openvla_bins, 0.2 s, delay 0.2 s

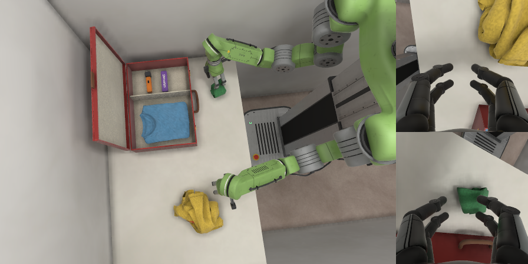R 87 -262 1274, 9 37 92, 45 81 -37, 56, tips 18 -36 147, 18 36 146, -18 36 147, -18 -36 147. L 120 236 1121, 1 20 98, -98 20 -3, 33, tips 18 25 147, 18 -25 147, -18 -25 147, -18 25 147. Base. Camera 1257, -1 -19 -98

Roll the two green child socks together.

133 136 121 139 124 129 137 128 126 128 128 130 128 128 129 128 128 127 128 128 128 128 128 128 128 68 128 128 128 128 128 128 128 128 128 128 128 128 128 128 128
